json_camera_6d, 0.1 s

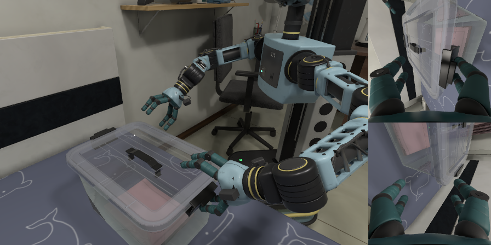R -106 -18 876, -65 76 -10, -51 -53 -68, 92, tips 19 -54 131, 19 54 131, -19 54 131, -19 -55 131. L 37 136 530, -66 18 73, 38 91 13, 93, tips 19 55 131, 19 -54 131, -19 -54 131, -19 55 131. Camera 833, 0 -88 -47
{"right": {"position": [-0.106, -0.018, 0.876], "rotation": [0.567, 0.387, -0.727, -0.511, -0.528, -0.679], "gripper": 0.092, "thumb": [0.019, -0.054, 0.131], "index": [0.019, 0.054, 0.131], "middle": [-0.019, 0.054, 0.131], "ring": [-0.019, -0.055, 0.131]}, "left": {"position": [0.037, 0.136, 0.530], "rotation": [0.646, -0.364, 0.671, 0.385, 0.914, 0.125], "gripper": 0.093, "thumb": [0.019, 0.055, 0.131], "index": [0.019, -0.054, 0.131], "middle": [-0.019, -0.054, 0.131], "ring": [-0.019, 0.055, 0.131]}}

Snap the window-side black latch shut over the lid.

{"right": {"position": [-0.106, -0.018, 0.875], "rotation": [0.567, 0.387, -0.727, -0.510, -0.528, -0.679], "gripper": 0.092, "thumb": [0.019, -0.054, 0.131], "index": [0.019, 0.055, 0.131], "middle": [-0.019, 0.055, 0.131], "ring": [-0.019, -0.055, 0.131]}, "left": {"position": [0.029, 0.124, 0.531], "rotation": [0.647, -0.364, 0.670, 0.383, 0.915, 0.128], "gripper": 0.092, "thumb": [0.019, 0.054, 0.131], "index": [0.019, -0.054, 0.131], "middle": [-0.019, -0.054, 0.131], "ring": [-0.019, 0.054, 0.131]}}
